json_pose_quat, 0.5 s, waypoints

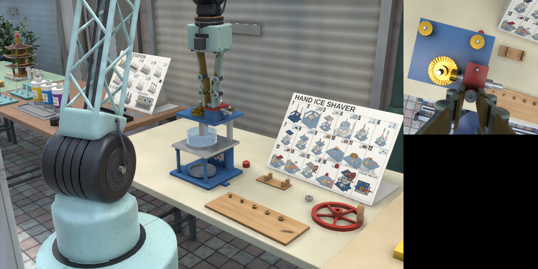R 233 -587 310, 0 0 -100, -99 -10 0, 23. Base. Camera -679 415 686, 65 -68 -35, -73 -68 -3
{"arm": {"position": [0.233, -0.587, 0.310], "rotation": [0.001, 0.743, -0.670, 0.001], "gripper": 0.023}, "base": [0.000, 0.000, 0.000]}

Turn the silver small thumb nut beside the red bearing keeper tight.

{"arm": {"rotation": [0.001, 0.570, -0.822, 0.001], "gripper": 0.014}}
